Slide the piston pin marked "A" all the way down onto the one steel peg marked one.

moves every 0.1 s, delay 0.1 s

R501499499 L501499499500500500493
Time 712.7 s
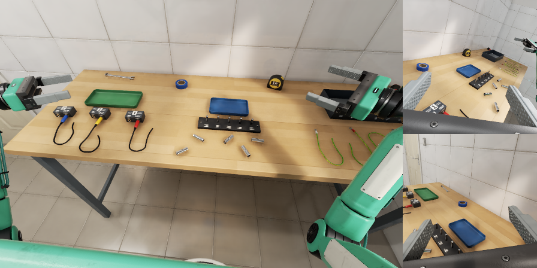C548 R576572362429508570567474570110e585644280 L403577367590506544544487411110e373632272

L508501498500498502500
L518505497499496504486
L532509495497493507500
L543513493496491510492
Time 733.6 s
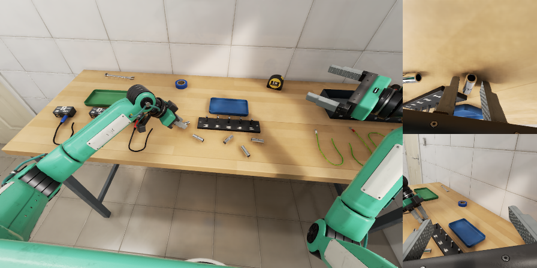C548 R576572362429508570567474570110e585644279 L479635386552580529452500587031e386618308

hold
L500499499500500500469
hold
hold
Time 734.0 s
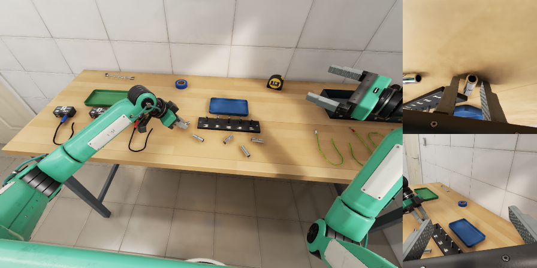C548 R576572362429508570567474570110e585644279 L479635386552580529452500587024e386618308

hold
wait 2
L501488500508506503500
L502477501516512507500
L504468501524518512500e494482510
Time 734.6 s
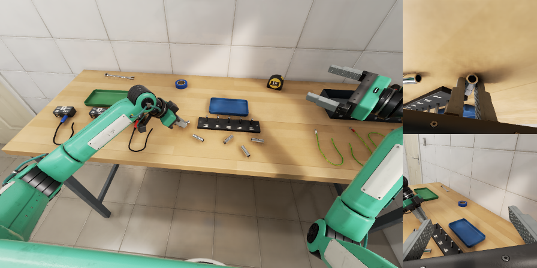C548 R576572362429508570567474570110e585644279 L480633386552580532457492590014e385616309

L508464502528521516500e495478513
L512465503530523520500
L516470503530523523500
L518476502529523526500
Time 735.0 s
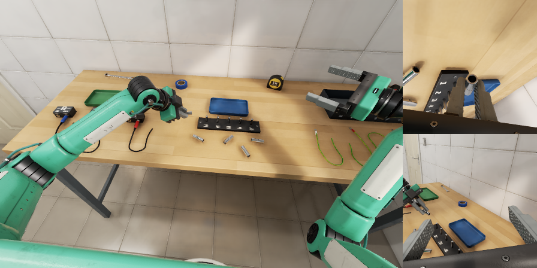C548 R576572362429508570567474570110e585644279 L483619388544576548492450586014e385607315

L519480502527522529500
L520485502525520531500
L520489502523519533500e522477524
L519493502520518535500e524474525
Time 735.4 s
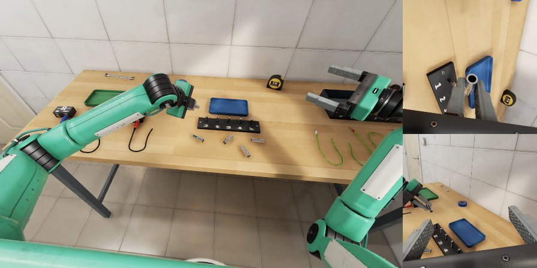C548 R576572362429508570567474570110e585644279 L492612389530570565543429556014e392598325

L518496501517517537500e528474524
L517500501514517538500e532473523
L515502500512516539500
L510503500509513536500
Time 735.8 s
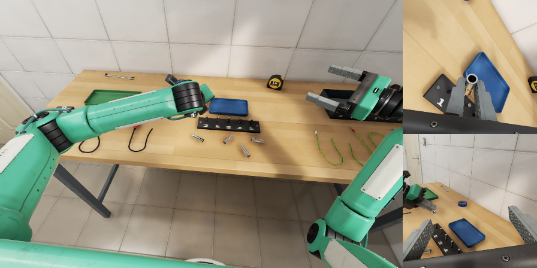C548 R576572362429508570567474570110e585644279 L499611390511564576586456525014e404587334

L507503500505510531500
L504503499503508524500
L502502499501505517500
L499501499501503509500
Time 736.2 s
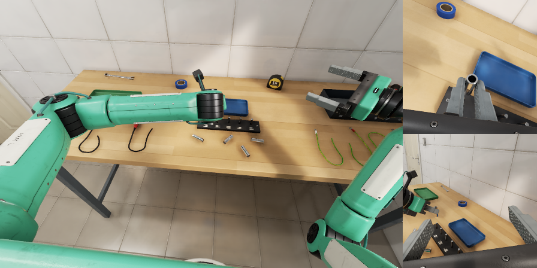C548 R576572362429508570567474570110e585644279 L502613390495560580599495510014e412580338

L499499499500501503500
hold
hold
L501506498e502493502
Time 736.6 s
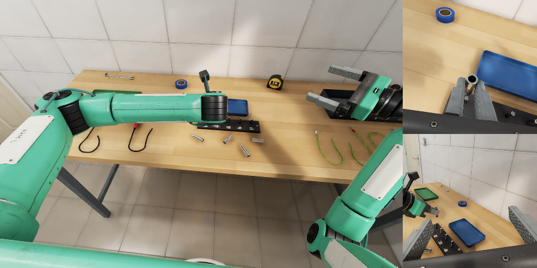C548 R576572362429508570567474570110e585644279 L502613391493560580600500508014e413580338

L502513498e504489503
L501516499e502497501
L500515499e500506499
L499513499e501507499
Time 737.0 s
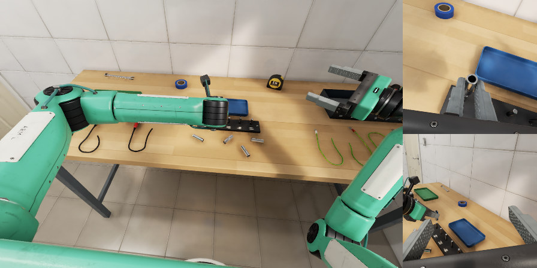C548 R576572362429508570567474570110e585644279 L502618390493560580600500508014e414577339

L499510499
L499509499
L499509499
L499510499
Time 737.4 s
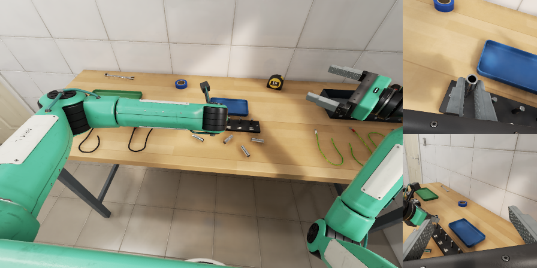C548 R576572362429508570567474570110e585644279 L502623390493560580600500508014e414580339

L500511499
L500510498
L499508499
L499504499
